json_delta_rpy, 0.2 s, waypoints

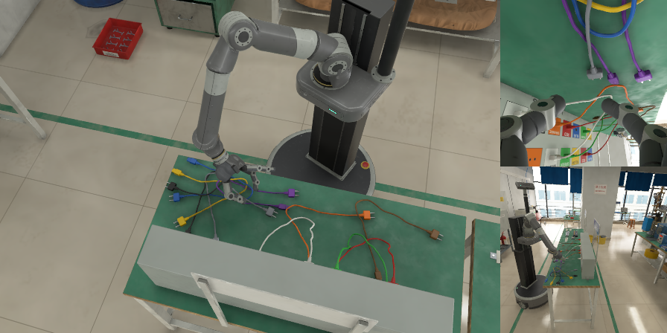R 555 -4 899, 0 65 -76, -100 5 4, 47, tips 0 -36 175, 30 122 159, 0 34 178, -30 125 157. Base. Camera 1091 554 2471, -35 -35 -87, -64 77 -5

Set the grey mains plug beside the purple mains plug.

{"arm": {"position": {"x": -7.3, "y": 29.0, "z": -22.1}, "rotation": {"roll": 2.4, "pitch": 0.4, "yaw": 15.2}, "thumb": {"thumb_x": 0.0, "thumb_y": 0.4, "thumb_z": 0.0}, "index": {"index_x": 0.0, "index_y": 3.1, "index_z": -2.8}, "middle": {"middle_x": 0.0, "middle_y": -0.7, "middle_z": -0.1}, "ring": {"ring_x": 0.0, "ring_y": -0.5, "ring_z": 0.4}}}
